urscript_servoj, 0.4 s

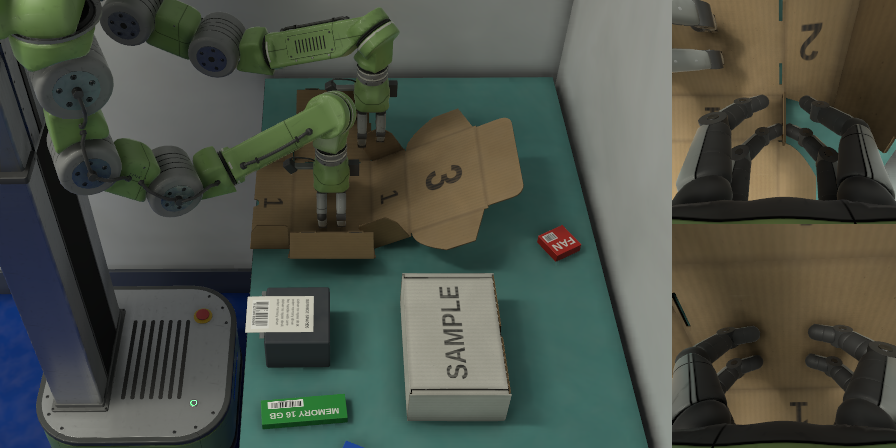R joints -23 -3 39 69 132 132 66, 471 -29 1, 1 1 -100, 2 100 1, 47, tips 18 -31 130, 18 32 130, -18 32 131, -18 -32 130. L joints -11 5 53 51 124 141 45, 550 110 80, 1 3 -100, 2 100 3, 33, tips 19 24 147, 18 -25 146, -18 -6 145, -18 7 145. Torso joints 702. Base. Camera 466 -1310 1355, 1 68 -74, 100 -1 0
servoj([-0.4064, -0.0570, 0.6881, 1.2061, 2.3001, 2.3036, 1.1521]) # right
rq_move(160) # right
set_thumb([0.018, -0.031, 0.130]) # right
set_index([0.018, 0.032, 0.130]) # right
set_middle([-0.018, 0.032, 0.131]) # right
set_ring([-0.018, -0.032, 0.130]) # right
servoj([-0.2003, 0.0947, 0.9236, 0.8919, 2.1568, 2.4580, 0.7855]) # left
rq_move(189) # left
set_thumb([0.019, 0.024, 0.147]) # left
set_index([0.018, -0.025, 0.146]) # left
set_middle([-0.018, -0.006, 0.145]) # left
set_ring([-0.018, 0.007, 0.145]) # left
set_torso([0.702])
set_base([0.000, 0.000, 0.0000])

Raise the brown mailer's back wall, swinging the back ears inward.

servoj([-0.4048, -0.0478, 0.6538, 1.1970, 2.3247, 2.2639, 1.1802]) # right
rq_move(137) # right
set_thumb([0.018, -0.033, 0.132]) # right
set_index([0.018, 0.040, 0.135]) # right
set_middle([-0.018, 0.032, 0.132]) # right
set_ring([-0.018, -0.035, 0.134]) # right
servoj([-0.2154, -0.0982, 1.0331, 0.9985, 2.1054, 2.5266, 0.7480]) # left
rq_move(190) # left
set_index([0.018, -0.024, 0.147]) # left
set_middle([-0.018, 0.010, 0.136]) # left
set_ring([-0.018, -0.009, 0.136]) # left
set_torso([0.701])
